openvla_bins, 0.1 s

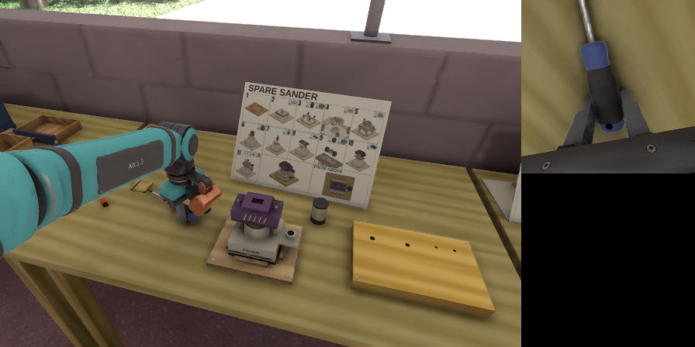R -194 108 815, -1 80 60, 60 -48 64, 32. Camera 1434, 1 -80 -60

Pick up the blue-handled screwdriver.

128 124 125 127 128 128 70
